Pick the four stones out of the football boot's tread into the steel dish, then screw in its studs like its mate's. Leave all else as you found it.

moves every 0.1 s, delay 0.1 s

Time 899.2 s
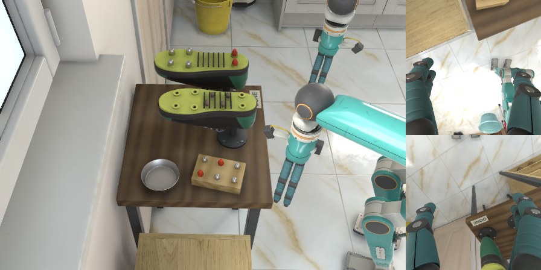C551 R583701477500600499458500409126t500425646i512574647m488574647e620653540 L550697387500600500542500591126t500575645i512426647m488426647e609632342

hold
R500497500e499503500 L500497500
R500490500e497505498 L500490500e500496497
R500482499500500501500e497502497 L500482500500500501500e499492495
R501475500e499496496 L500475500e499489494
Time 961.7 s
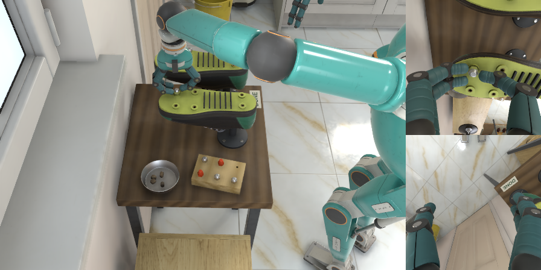C551 R576678519500600499435500424126t500425646i512574647m488574647e630633567 L481700458500600500599500517014t500517630i512485631m488485631e531626403

L499500500500444500500e500498501
L499500500500444500500
L499500499500444500500
L500499500500444501500
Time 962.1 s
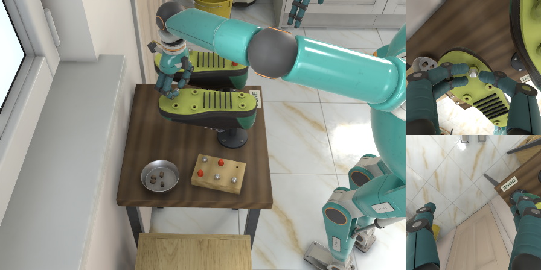C551 R576678519500600499435500424126t500425646i512574647m488574647e630633567 L481700458500600500554500584014t500517630i512485630m488485631e531625405

L500500500499444500500e501498502
L500500500500444500500
L500501500500444500500
L500500500500444500500
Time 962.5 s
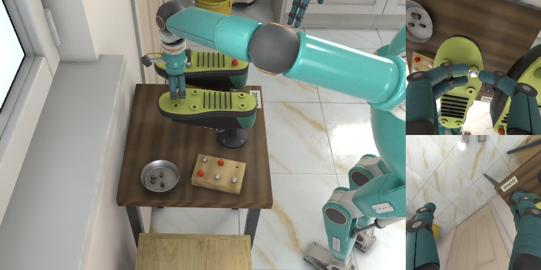C551 R576678519500600499435500424126t500425646i512574647m488574647e630633567 L481700458500600500474500597014t500517630i512485630m488485631e531623405

L500500500500444500500
L500500499500444500500e502495503
L500500499500445500500
L500500500500444500500
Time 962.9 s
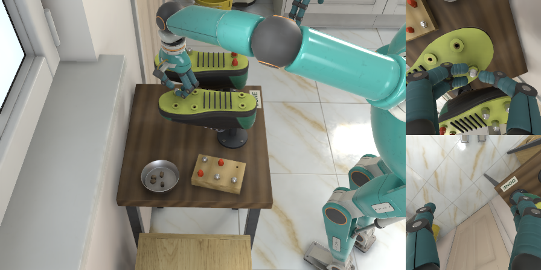C551 R576678519500600499435500424126t500425646i512574647m488574647e630633567 L481700457500600500411500546014t500517630i512485630m488485631e532621407

L500500500499444500500e502497503
L500500500499444500500
L500500499500444500500e501498501
L501500500500444500500e500500499
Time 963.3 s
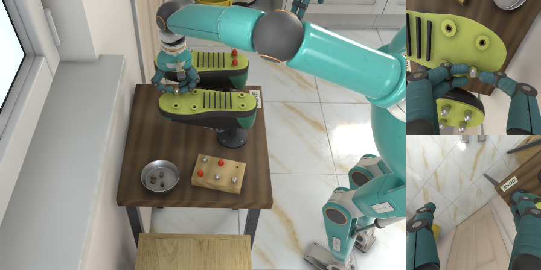C551 R576678519500600499435500424126t500425646i512574647m488574647e631633567 L481700457500600500406500466014t500517630i512485630m488485631e533619409

L501500500500444500500e500501497
L500501500500445500500e500500501
L500503500500450500500e500501500
L500503500500458500500
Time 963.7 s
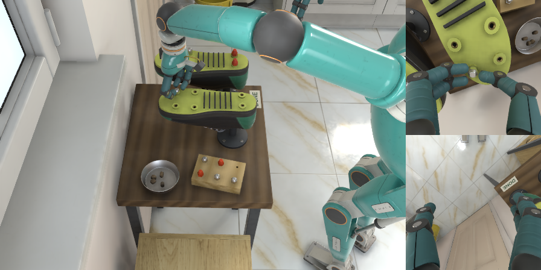C551 R576678519500600499435500424126t500425646i512574647m488574647e630633567 L481701457500600500460500408014t500517630i512485630m488485631e533619409

L500501500500475500500e500500500
hold
hold
hold
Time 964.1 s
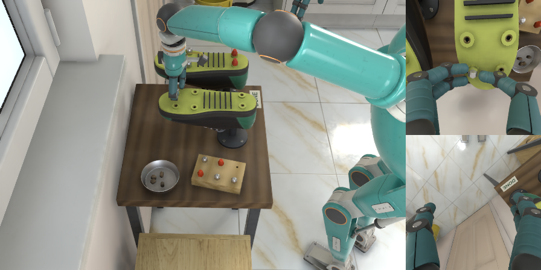C551 R576678519500600499435500424126t500425646i512574647m488574647e630633567 L481701457500600500489500401014t500517630i512485630m488485631e533619409

L500500500500501500500t500496499i500504500m500505499
L500500500500503500500t500495499i500505500m500506499
L500500500500504500500t500495500i500505500
L500500500500507500500t500499500i500505500m500505500
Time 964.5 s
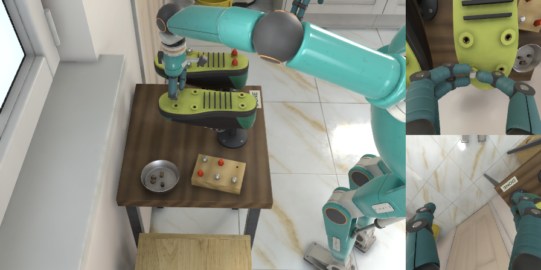C551 R576678519500600499435500424126t500425646i512574647m488574647e630633567 L481701457500600500486500401007t500513629i512488631m488489630e533619409

L500500501500519500500t500502500i500505500m500505500
L500500500500533500500i500500499m500505500
L500500499500545500500t500498499i500501499m500501499
L499501499500552500500t500495498i500502498m500502498e497507494
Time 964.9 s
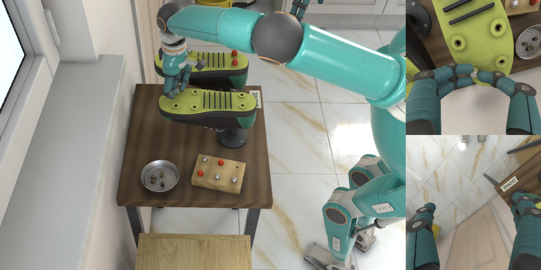C551 R576678519500600499435500424126t500425646i512574647m488574647e630633567 L481701458500600500452500412006t500515629i512491631m488492631e533620408

L499501499500555500500t500495498i500504498
L499501500500556500500t500495498i500505498m500503498
L500501500500556500500t500494498
L500501500500556500500t500494497i500506497m500504498e498505496
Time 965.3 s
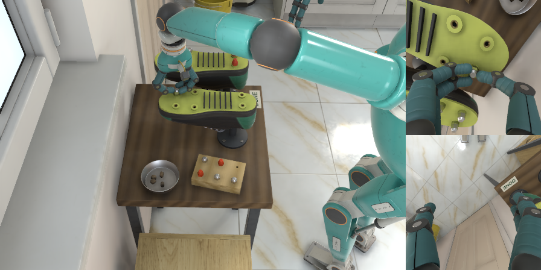C551 R576678519500600499435500424126t500425646i512574647m488574647e630633567 L481701458500600500403500474005t500513629i512490631m488492631e532622407

L500501500500556500500i500507497
L500501500500556500500t500493496m500505497
L499501500500556500500e498506495
L499501500500556500500t500492496i500508496m500506497
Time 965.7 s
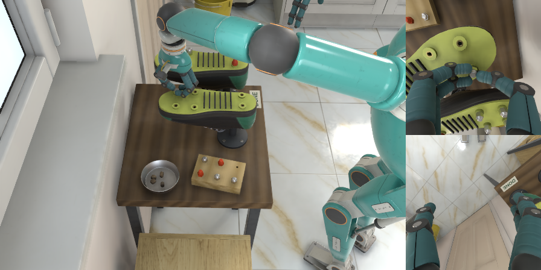C551 R576678519500600499435500424126t500425646i512574647m488574647e630633567 L481701458500600500416500554005t500513630i512490631m488492631e531623405

L499501500500556500500
L499501500500556500500t500491495i500509495m500507496
L499501500500556500500
L499501500500556500500e498505496
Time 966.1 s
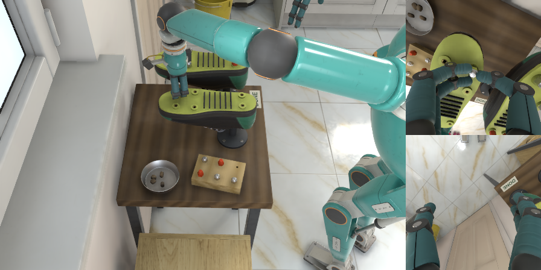C551 R576678519500600499435500424126t500425646i512574647m488574647e630633567 L481701458500600500482500598005t500513630i512490631m488492631e531625404

L499501500500556500500
L499500500500556500500
L499500500500556499500
L499500500500556500500
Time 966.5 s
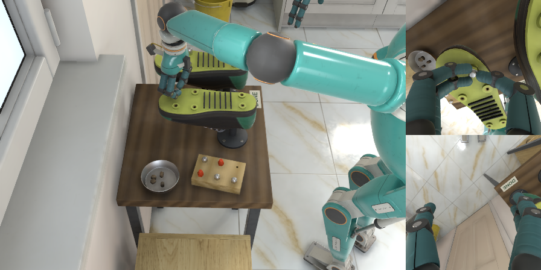C551 R576678519500600499435500424126t500425646i512574647m488574647e630634567 L481701458500600500561500579005t500513630i512490631m488492631e530627403

L499501500500556500500e501496502
L499500500500556500500
L499500500500556500500
L499500500500555500500
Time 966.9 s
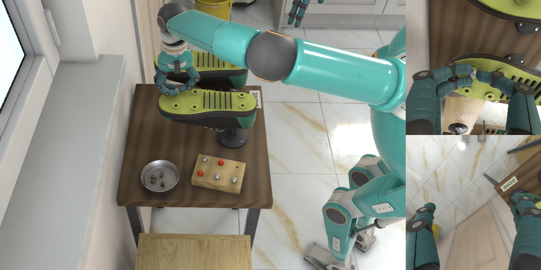C551 R576678519500600499435500424126t500425646i512574647m488574647e630633567 L481701457500600500600500508005t500513630i512490631m488492631e531626404

L499500500500549500500
L500500501500540499500
L500500501500524500500
Lt500492495i500509496m500506497
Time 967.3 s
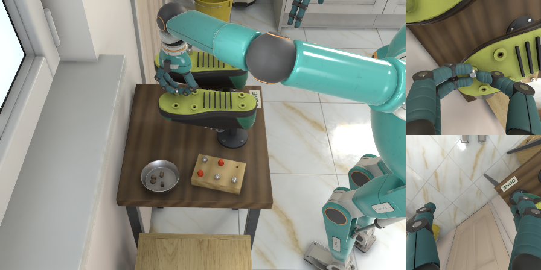C551 R576678519500600499435500424126t500425646i512574647m488574647e630633567 L481701457500600500584500446005t500513630i512490631m488492631e530627403

Lt500493496i500508496m500505497
hold
Lt500495497i500506497m500503498
Lt500498499i500502499m500501499
L500500501500499500500t500501500i500499500m500499500
Lt500502500i500498500m500498500
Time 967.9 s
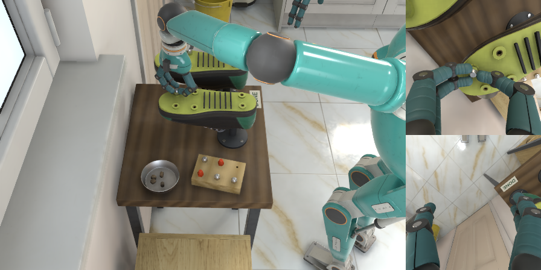C551 R576678519500600499435500424126t500425646i512574647m488574647e630633567 L481701457500600500582500443005t500513630i512490631m488492631e530627403

L500500501500499500500t500504500i500496500m500496500
L500500500500497500500t500505500i500495500m500495500
L500500500500493500500t500502500m500495500
L500499500500477500500m500496500e500502500
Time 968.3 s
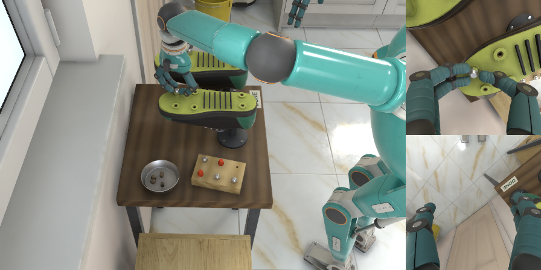C551 R576678519500600499435500424126t500425646i512574647m488574647e630633567 L481701458500600500585500447013t500518630i512486631m488488631e530627403

L500497500500460500500t500499500
L500498499500450500500
L500499500500446500500
L500500501500444500500i500500499
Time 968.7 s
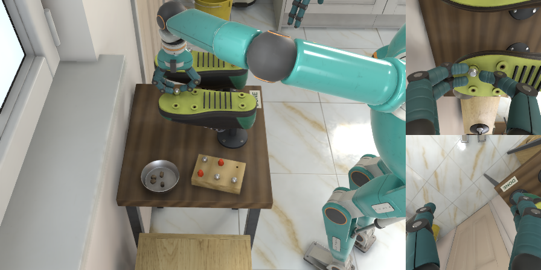C551 R576678519500600499435500424126t500425646i512574647m488574647e630633567 L481700458500600500600500503015t500517630i512485631m488485631e531626403

L499500500500443500500e500499501
L499500500500444500500
L499501499500444500500
L500500500500444501500
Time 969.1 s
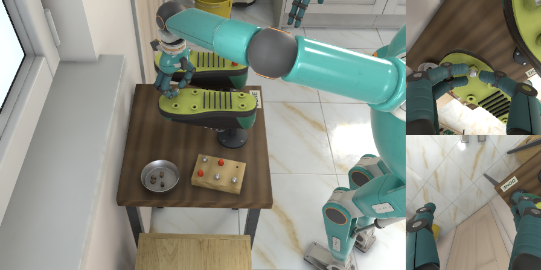C551 R576678519500600499435500424126t500425646i512574647m488574647e630633567 L481700458500600500565500576015t500517630i512485630m488485631e531625405

L500500500500444500500
L500500500500445500500e501497502
L500500500500444500500
L500500499500444500500
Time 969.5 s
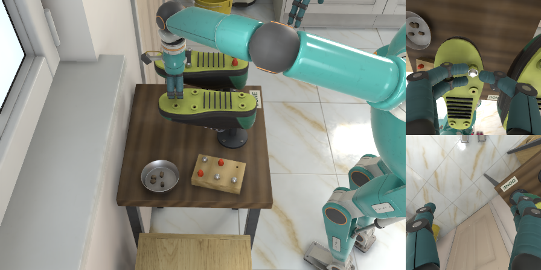C551 R576678519500600499435500424126t500425646i512574647m488574647e630633567 L481700458500600500487500599015t500517630i512485630m488485631e532623406

L500500500500445500500
L500502500500447500500e502496503
L500503500499452500500
L500503499499470500500
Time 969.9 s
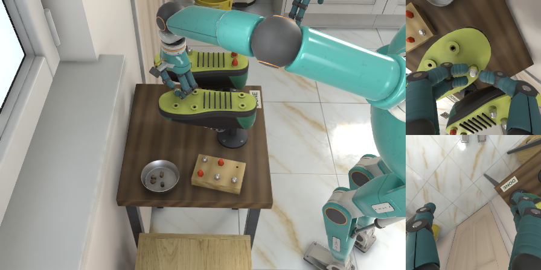C551 R576678519500600499435500424126t500425646i512574647m488574647e630633567 L481701457500600500420500560015t500517630i512485630m488485631e532621407

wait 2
L500500500500500500500
hold
Lt500495499i500504500m500505499
L500500500500501500500i500505500
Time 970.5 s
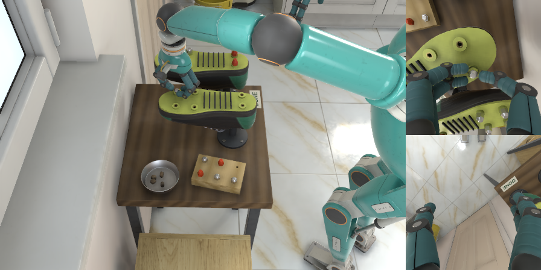C551 R576678519500600499435500424126t500425646i512574647m488574647e630633567 L481701457500600500411500545015t500517630i512485630m488485631e533620408

L500500500500503500500t500495500m500505500
L500500500500504500500t500496500i500505500m500505500
L500500500500507500500t500502500i500505500m500505500
L500501500500517500500i500505500m500506499
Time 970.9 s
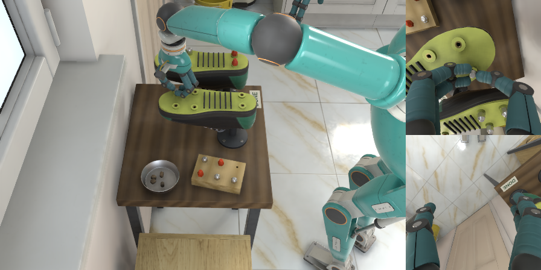C551 R576678519500600499435500424126t500425646i512574647m488574647e630633567 L481701458500600500412500548005t500512630i512490630m488489631e533620408

L500501500500527500500t500498499i500501500m500502499e498505495
L499501500500531500500t500493497i500502498m500503498
L499501501500532500500t500490494i500504496m500505496
L499501500500531500500t500490494i500507495m500507495
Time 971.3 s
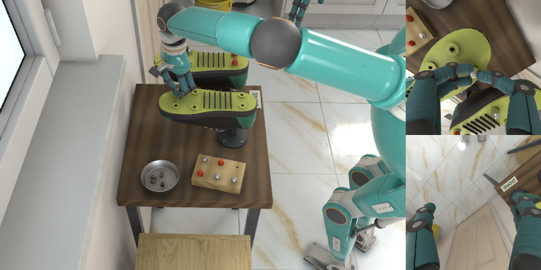C551 R576678519500600499435500424126t500425646i512574647m488574647e631633567 L481701458500600500434500575005t500513630i512491631m488491631e532622407

L500500500500527500500m500508495
L500500500500516500500
hold
hold
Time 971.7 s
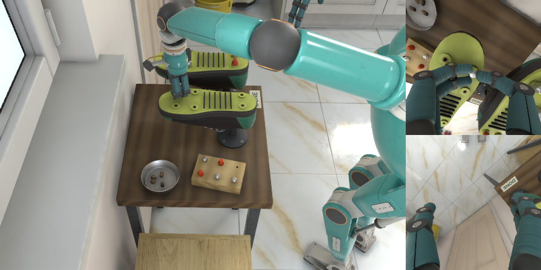C551 R576678519500600499435500424126t500425646i512574647m488574647e630633567 L481701458500600500465500594005t500513630i512491631m488490631e532622407

L500500500500519500500
L500500500500538500500
L500500500500546500500
L499500500500544500500e498506495
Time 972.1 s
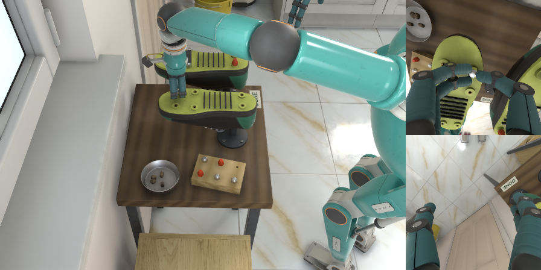C551 R576678519500600499435500424126t500425646i512574647m488574647e630633567 L481701458500600500492500600005t500513630i512489631m488491631e532623406

L499501499500528499500i500511494m500505497
hold
L498500500500502500500i500513493m500502498
hold
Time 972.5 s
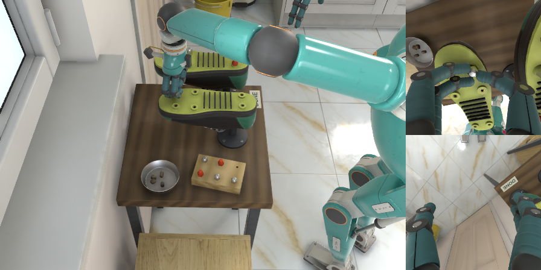C551 R576678519500600499435500424126t500425646i512574647m488574647e630633567 L481701458500600500533500594004t500513630i512488631m488495630e531624405

Lt500493496i500510495m500501499
Lt500497499i500504499
L498500500500499500500t500501500i500499500m500499500
L498500500500498500500t500502500i500498500m500497500
Lt500504500i500496500m500496500
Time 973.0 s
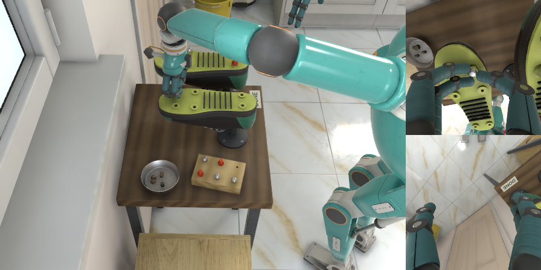C551 R576678519500600499435500424126t500425646i512574647m488574647e630633567 L481701458500600500533500594005t500513630i512488632m488495630e531624405

L498499500500498500500t500505500i500496500m500494500
L498497500t500502500i500498500
L499488498500496500500m500495501
L503481494500493500500m500494501
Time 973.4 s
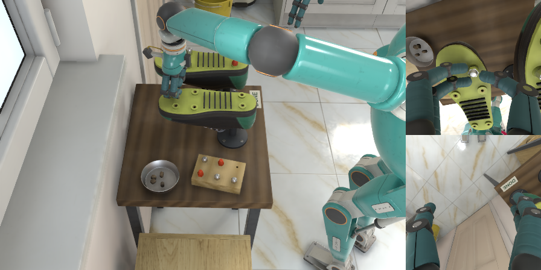C551 R576678519500600499435500424126t500425646i512574647m488574647e630633567 L481700457500600500531500595013t500517630i512484632m488490630e531624405

L512482481500491500500
L521490467500489500500i500501499
L525496458500488500500m500499500
L527499456500488500500
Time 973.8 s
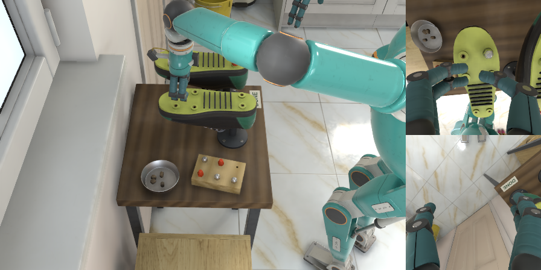C551 R576678519500600499435500424126t500425646i512574647m488574647e630633567 L487694447500600500517500599015t500517630i512484631m488485631e534620394

L527500457500488499500t500499500
L526500457500488499500
L526501457500488499500
L526502457500488500500
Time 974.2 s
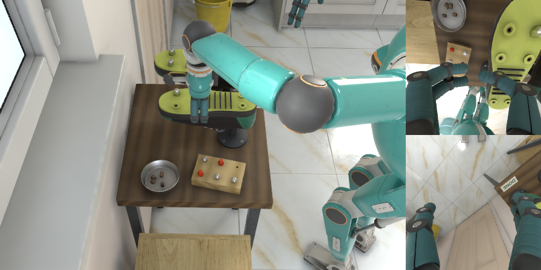C551 R576678519500600499435500424126t500425646i512574647m488574647e630633567 L498694428500600501499499600014t500516630i512485631m488485630e540623370

L525507458500488500500e524529456
L523515462499488499500
L516529474499488499500
L509542486500488499500
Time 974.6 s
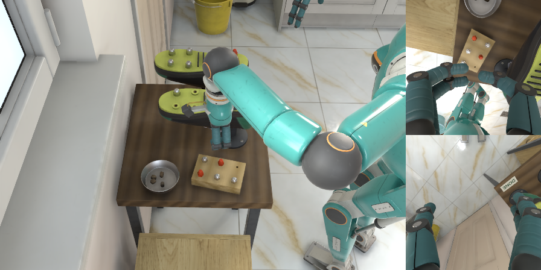C551 R576678519500600499435500424126t500425646i512574647m488574647e630633567 L508698411500600500481499598014t500516630i512485631m488485630e550636351

L503548495500488500500
L500546499500488500500
L500540500500489500500
L500533500500489500500
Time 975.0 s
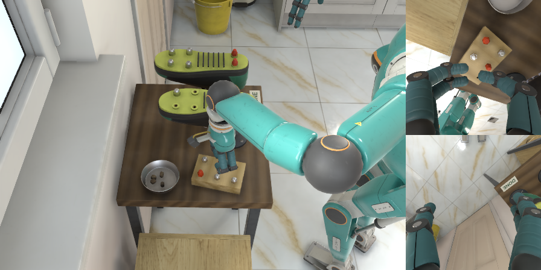C551 R576678519500600499435500424126t500425646i512574647m488574647e630633567 L509718409500600500464500593014t500516630i512485631m488485630e551637350

L500525500500490500500
L500517500500493500500
L501509500500496500500
hold
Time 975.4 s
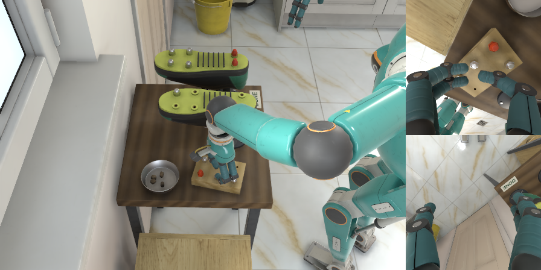C551 R576678519500600499435500424126t500425646i512574647m488574647e630633567 L509728409500600500452500588014t500516630i512485631m488485630e547634355

hold
hold
L498505500
L497511500500499500500
L497513500
